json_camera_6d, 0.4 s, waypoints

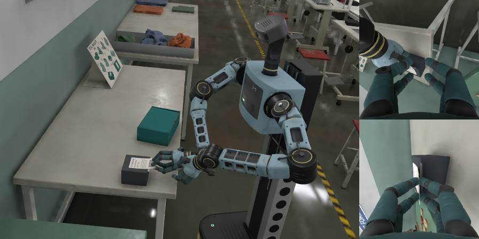R -107 190 1590, -98 15 12, 19 86 47, 0, tips 19 -6 130, 19 5 130, -19 5 130, -19 -6 131. L -2 216 1475, -54 38 75, -21 80 -56, 21, tips 18 19 131, 19 -19 131, -19 -20 131, -19 19 131. Base. Camera 1807, 8 -87 -48
{"right": {"position": [-0.107, 0.190, 1.590], "rotation": [0.037, -0.480, 0.876, 0.189, 0.865, 0.466], "gripper": 0.000, "thumb": [0.019, -0.006, 0.130], "index": [0.019, 0.005, 0.130], "middle": [-0.019, 0.005, 0.130], "ring": [-0.019, -0.006, 0.131]}, "left": {"position": [-0.002, 0.216, 1.475], "rotation": [0.812, 0.462, 0.355, -0.208, 0.799, -0.564], "gripper": 0.021, "thumb": [0.018, 0.019, 0.131], "index": [0.019, -0.019, 0.131], "middle": [-0.019, -0.020, 0.131], "ring": [-0.019, 0.019, 0.131]}, "base": [0.000, 0.000, 0.000]}

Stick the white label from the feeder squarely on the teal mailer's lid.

{"right": {"position": [-0.107, 0.148, 1.567], "rotation": [0.036, -0.480, 0.877, 0.283, 0.846, 0.452], "gripper": 0.000, "thumb": [0.019, 0.005, 0.124], "index": [0.019, -0.015, 0.118], "middle": [-0.019, -0.014, 0.119], "ring": [-0.019, 0.015, 0.119]}, "left": {"position": [-0.001, 0.215, 1.475], "rotation": [0.812, 0.463, 0.355, -0.208, 0.799, -0.564], "gripper": 0.022, "thumb": [0.018, 0.019, 0.131], "index": [0.019, -0.019, 0.131], "middle": [-0.019, -0.019, 0.131], "ring": [-0.019, 0.020, 0.131]}, "base": [0.000, 0.000, 0.000]}
